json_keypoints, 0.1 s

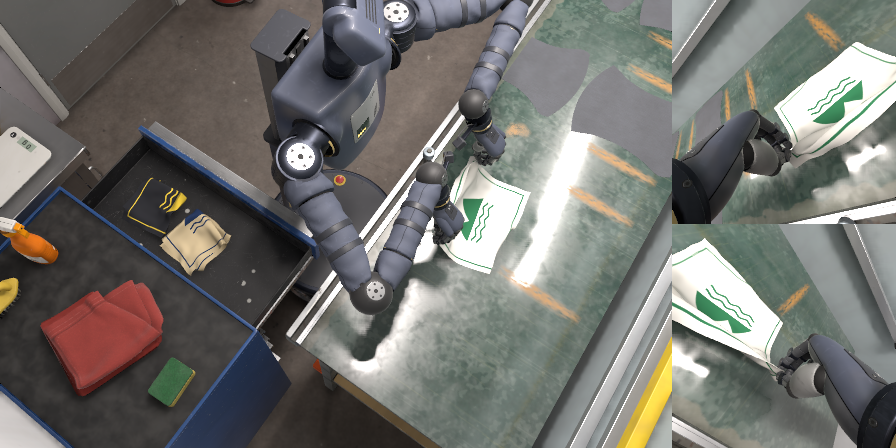R 396 -83 135, -21 -18 -96, 97 5 -22, 0, tips 16 47 122, 22 57 126, 5 54 124, -13 51 121, -28 53 109. L 395 174 118, -19 4 -98, -98 -4 19, 0, tips 15 -46 121, 21 -58 125, 4 -54 123, -12 -52 122, -27 -54 109. Base. Camera 487 -709 1581, -21 32 -92, 86 52 -2
{"right": {"points": [421.2, -61.3, 250.3, 386.1, -83.9, 137.3, 405.5, -83.0, 132.9], "thumb": [16.2, 47.3, 121.6], "index": [21.5, 57.0, 126.1], "middle": [4.5, 53.7, 124.1], "ring": [-12.6, 50.5, 121.4], "little": [-28.0, 52.7, 109.3]}, "left": {"points": [417.5, 169.7, 235.3, 384.7, 173.8, 119.5, 404.3, 174.7, 115.7], "thumb": [14.7, -45.8, 121.5], "index": [21.2, -57.6, 125.2], "middle": [3.7, -54.2, 123.4], "ring": [-12.4, -51.8, 121.8], "little": [-27.2, -53.6, 109.4]}, "base": [0.0, 0.0, 0.000]}

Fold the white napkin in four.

{"right": {"points": [431.4, -62.3, 270.2, 401.9, -84.3, 155.6, 421.5, -83.4, 152.1], "thumb": [17.0, 59.3, 115.8], "index": [20.3, 44.5, 121.3], "middle": [4.5, 50.5, 123.1], "ring": [-12.6, 50.8, 121.4], "little": [-27.9, 53.1, 109.4]}, "left": {"points": [423.1, 169.7, 254.8, 394.6, 174.2, 137.9, 414.3, 175.1, 134.8], "thumb": [17.5, -61.9, 113.7], "index": [19.7, -44.2, 119.6], "middle": [4.2, -51.5, 122.3], "little": [-27.3, -53.6, 109.4]}}
